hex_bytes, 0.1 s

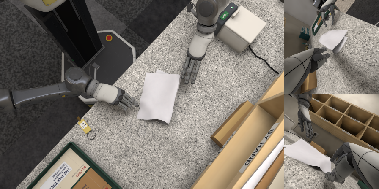R -47 907 176, 64 71 -30, 64 -71 -30, 24, tips 14 23 134, 17 78 135, 7 47 80, -11 43 72. L 225 874 354, 38 92 -5, 51 -17 84, 39, tips 31 -105 101, 29 -155 105, 5 -166 110, -19 -156 105. Camera 953, -1 97 23, 100 1 0

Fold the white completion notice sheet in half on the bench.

7FC7FF7FF800800800C4780080080080080080080080080080080080083F7F680E7EC80C7C09F5800800800800800800800800800800800800
